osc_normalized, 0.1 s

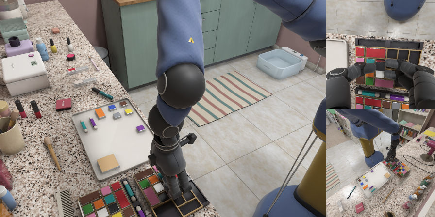R 649 -374 34, -11 -7 -99, 24 97 -10, 19, tips 0 -22 159, 15 19 160, -15 19 160. Base. Camera 966 -56 667, -53 -56 -64, -73 69 0

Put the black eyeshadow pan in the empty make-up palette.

[-0.003, 0.004, -0.012, 0.000, 0.000, 0.000, 0.95, 0.000, 0.000, 0.000, 0.000, 0.000, 0.000, 0.000, 0.000, 0.000, 0.000, 0.000, 0.000]
